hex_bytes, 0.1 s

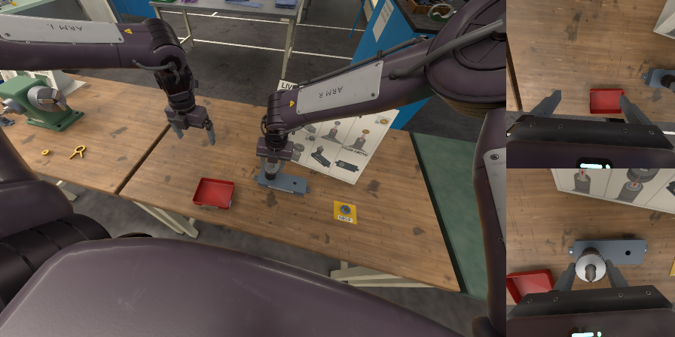R 69 517 360, 0 100 0, 98 0 -20, 56. L -194 430 417, 0 100 0, 96 0 -26, 110. Base. Camera 1476, 0 83 56, 100 0 0

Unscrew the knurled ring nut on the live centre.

800800800800800800628800800800800800800000800800800
